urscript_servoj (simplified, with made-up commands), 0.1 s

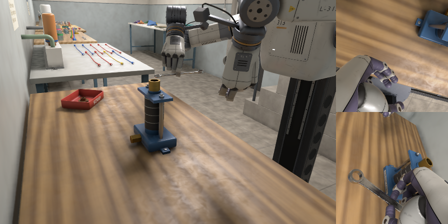R joints 63 48 -51 111 79 -76 1, 526 -146 922, 0 0 -100, 59 81 0, 3, tips 18 33 107, 19 57 108, 7 45 65, -10 42 57, -22 41 52. L joints 105 35 -103 78 126 -85 90, 547 101 969, -54 -69 -49, -34 -35 87, 34, tips 15 -22 124, 23 -72 126, 6 -71 125, -10 -40 66, -21 -39 60. Torso joints 593. Base. Camera 1021 541 1136, -51 -77 -38, -84 55 3
right: servoj([1.0943, 0.8441, -0.8844, 1.9388, 1.3703, -1.3189, 0.0099])
right: rq_move(248)
right: set_thumb([0.018, 0.033, 0.107])
right: set_index([0.019, 0.057, 0.108])
right: set_middle([0.007, 0.045, 0.065])
right: set_ring([-0.010, 0.042, 0.057])
right: set_little([-0.022, 0.041, 0.052])
left: servoj([1.8239, 0.6116, -1.8003, 1.3613, 2.2063, -1.4821, 1.5630])
left: rq_move(164)
left: set_thumb([0.015, -0.022, 0.124])
left: set_index([0.023, -0.072, 0.126])
left: set_middle([0.006, -0.071, 0.125])
left: set_ring([-0.010, -0.040, 0.066])
left: set_little([-0.021, -0.039, 0.060])
set_torso([0.593])
set_base([0.000, 0.000, 0.0000])

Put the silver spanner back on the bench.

right: servoj([1.0479, 0.9442, -0.8649, 2.0119, 1.2972, -1.2923, 0.1635])
right: rq_move(255)
right: set_thumb([0.018, 0.036, 0.105])
right: set_index([0.020, 0.054, 0.106])
right: set_ring([-0.010, 0.041, 0.058])
right: set_little([-0.021, 0.041, 0.052])
left: servoj([1.8745, 0.5576, -1.8365, 1.2948, 2.1428, -1.5412, 1.4166])
left: set_thumb([0.014, -0.022, 0.124])
left: set_index([0.023, -0.072, 0.125])
left: set_middle([0.005, -0.071, 0.125])
set_base([0.000, 0.000, 0.0002])
